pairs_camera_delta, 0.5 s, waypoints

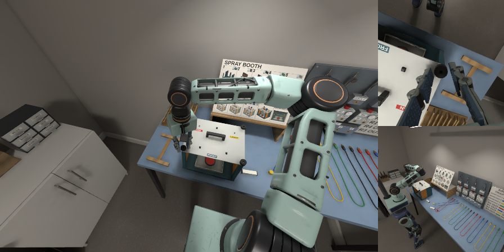R -26 88 606, 0 66 75, -92 28 -25, 35. Base. Head 15 49. Camera 728, 0 -66 -75

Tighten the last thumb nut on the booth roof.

position x=+0 y=+0 z=+0 rotation rx=+0.0 ry=+26.8 rz=+30.3 grip=-22 | base forward=+0 left=+0 turn_left=+0.0
